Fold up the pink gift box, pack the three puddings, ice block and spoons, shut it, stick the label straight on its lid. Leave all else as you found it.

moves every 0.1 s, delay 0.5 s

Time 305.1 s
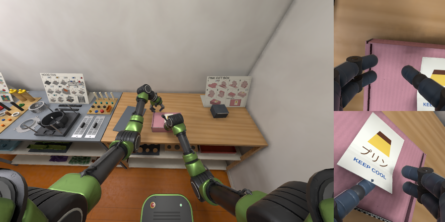C548 R512676381518567572568439540033t500474646i512524646m488524646e546652270 L482668404500599514600500500030t500524646i512477647m488477647e455624311 E500548

Rt500501499
hold
hold
hold
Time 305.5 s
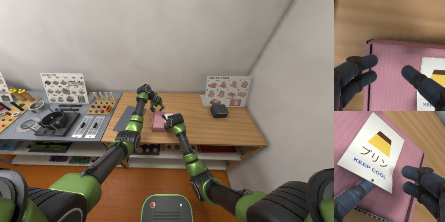C548 R512676381518567572568439540033t500474646i512524646m488524646e546652270 L482668404500599514600500500030t500524646i512477647m488477647e455624311 E500548

R500499497500501500500 L514501494498500500500
R501499495500502500500 L528502489495500500500
L541504484493500500500
L545504482493500501500
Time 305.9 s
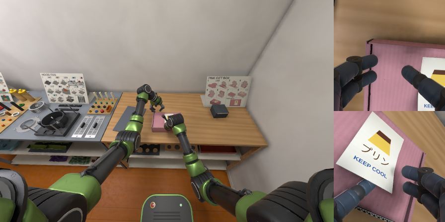C548 R513676381518567572568439540032t500475645i512524646m488524646e546652270 L482668404500599514600500500030t500524646i512477647m488477647e455624311 E500548

L544508482494500501500
L540512484495500500500
L532515486
L525516488
